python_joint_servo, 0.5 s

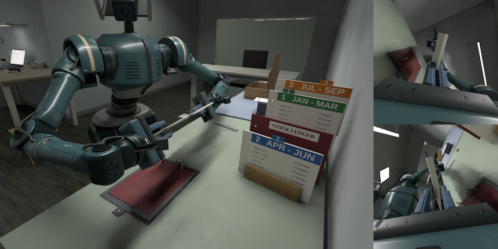R joints 41 42 -32 77 -41 95 -26, 447 -175 174, -31 95 -7, 57 13 -81, 28. L joints 36 56 -65 124 0 11 -71, 384 20 161, 31 -95 7, -57 -13 81, 5. Torso joints 326. Base. Camera 849 -502 410, -64 66 -39, 72 70 1
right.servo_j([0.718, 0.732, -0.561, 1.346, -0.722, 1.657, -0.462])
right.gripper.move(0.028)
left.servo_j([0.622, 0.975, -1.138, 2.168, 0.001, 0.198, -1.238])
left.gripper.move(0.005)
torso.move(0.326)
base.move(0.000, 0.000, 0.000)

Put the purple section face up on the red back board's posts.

right.servo_j([0.687, 0.717, -0.572, 1.431, -0.739, 1.578, -0.440])
left.servo_j([0.616, 0.973, -1.133, 2.167, 0.002, 0.201, -1.241])
left.gripper.move(0.000)
